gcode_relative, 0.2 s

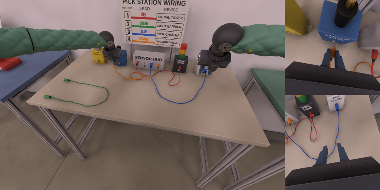R 650 -353 1035, 42 -14 -90, -31 -95 0, 32. L 989 103 916, 41 -13 -90, -29 -96 0, 14. Camera 146 -10 1383, 72 -6 -69, -9 -100 0

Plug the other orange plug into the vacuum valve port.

T2 G91 G1 X6.0 Y-1.7 Z-0.3 A0.0 B0.0 C0.0 S0.0
